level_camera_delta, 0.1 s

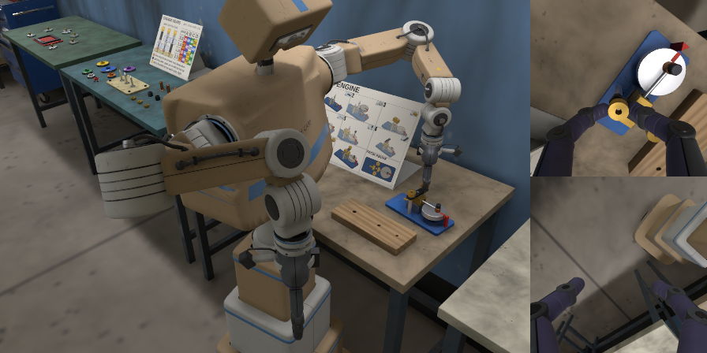R 11 637 544, 0 100 0, -1 0 100, 80, tips 0 -49 146, 0 48 147. L 436 832 1172, 0 100 0, -28 0 -96, 19, tips 0 18 146, 0 -18 146. Base. Camera 1794, -4 55 83, 100 7 0

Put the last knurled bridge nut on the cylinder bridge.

R500500500500500500501t500500500i500500500 L500500500499556501485t500492498i500513496 B500500500
